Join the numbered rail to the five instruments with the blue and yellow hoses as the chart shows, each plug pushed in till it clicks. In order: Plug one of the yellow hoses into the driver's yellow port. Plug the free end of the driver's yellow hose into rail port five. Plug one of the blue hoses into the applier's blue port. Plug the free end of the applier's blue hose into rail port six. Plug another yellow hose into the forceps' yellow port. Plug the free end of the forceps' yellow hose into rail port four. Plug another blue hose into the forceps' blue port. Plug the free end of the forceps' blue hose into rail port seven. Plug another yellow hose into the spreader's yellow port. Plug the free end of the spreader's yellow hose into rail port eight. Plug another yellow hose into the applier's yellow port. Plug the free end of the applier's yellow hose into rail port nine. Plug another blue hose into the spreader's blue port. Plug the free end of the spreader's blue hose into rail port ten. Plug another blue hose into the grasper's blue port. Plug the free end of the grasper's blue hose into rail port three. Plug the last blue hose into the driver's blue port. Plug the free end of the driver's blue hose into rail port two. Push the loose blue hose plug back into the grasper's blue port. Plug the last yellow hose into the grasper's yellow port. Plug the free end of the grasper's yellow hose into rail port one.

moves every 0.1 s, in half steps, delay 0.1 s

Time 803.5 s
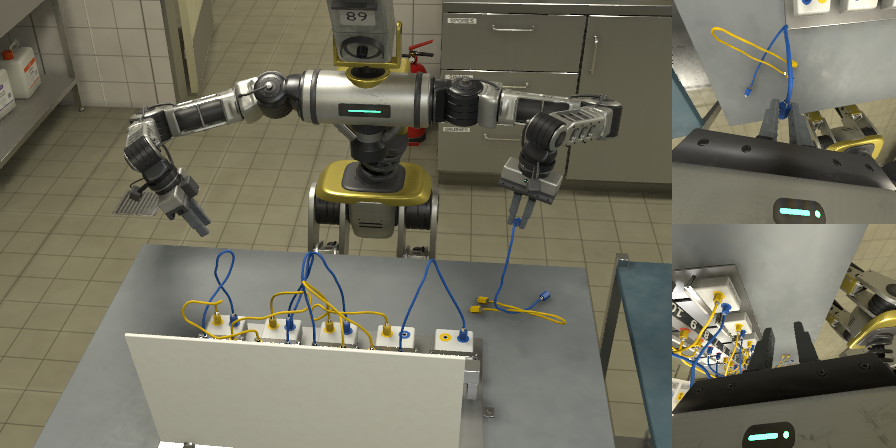C535 R420762628548588502497499600028e383735695 L581749609477597501408478534014e634721662

L467428493519442532500
L470424494523442533500
L474420495527442532500
L476420496531444533500e497486497
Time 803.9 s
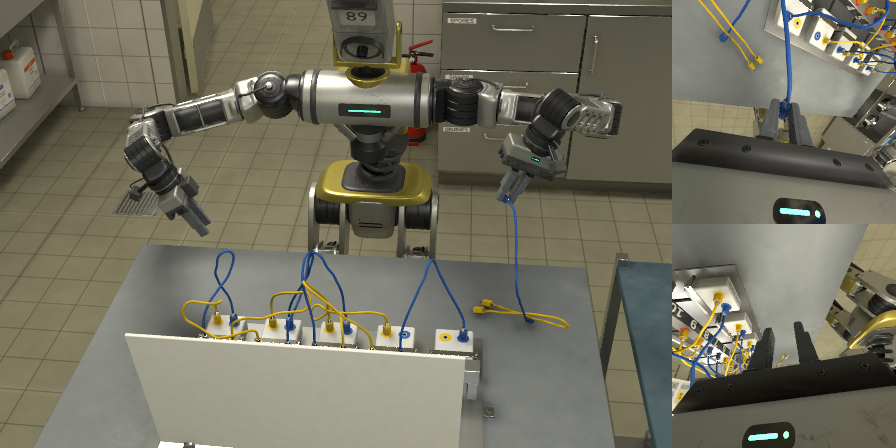C535 R420762628548588502497499600028e383735695 L574732608453589500412454487014e634719660

L477420494535446534500
L477418494537448534500
L476418496541452533500
L476416496543456534500
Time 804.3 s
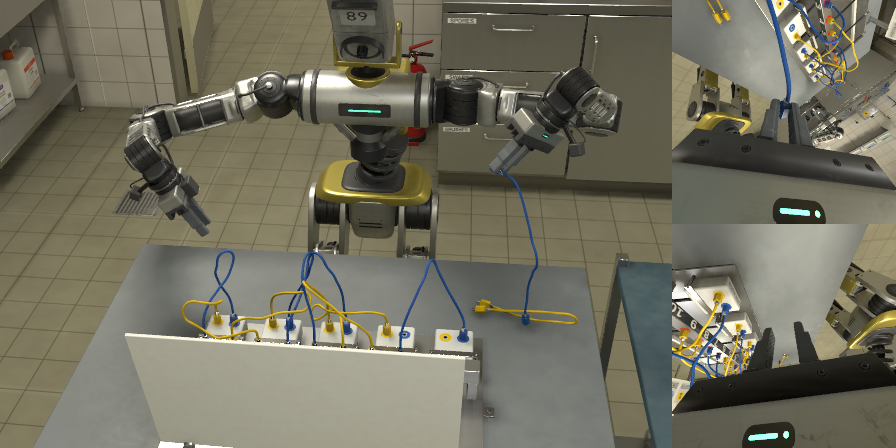C535 R420762628548588502497499600028e383735695 L568714607433574499440445442014e633716658

L478416496547458535500
L478416496549460533500
L478416496551464534500
L479418494553468534500
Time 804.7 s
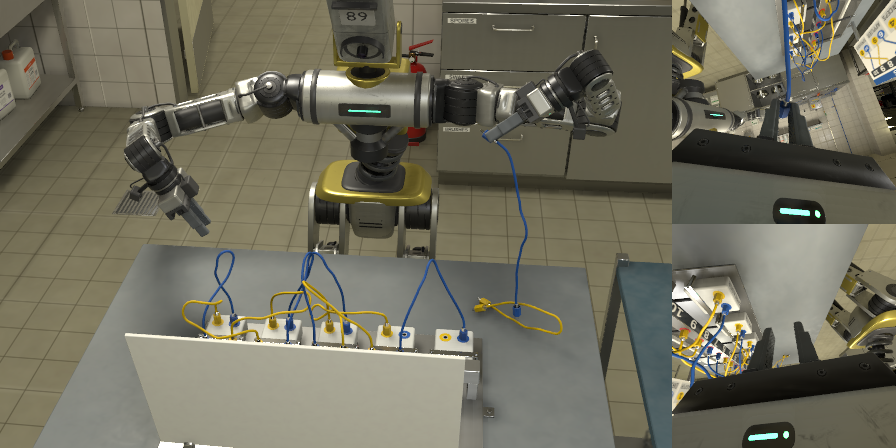C535 R420762628548588502497499600028e383735695 L564695606416555499477462411014e631714655

L481424495550472531500
L485434496544476528500
L490452497532484521500
L494470498519492513500
